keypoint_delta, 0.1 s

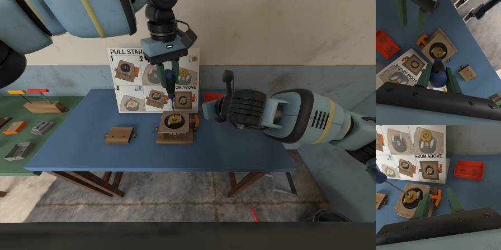R 71 318 360, -28 62 74, 94 0 35, 40. L -58 218 368, 1 100 0, -82 1 -57, 33. Base. Head 0 50. Camera 473, 0 76 64, 100 0 0

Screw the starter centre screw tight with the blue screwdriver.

R500499500 L499501500498499524498500475 B500500500
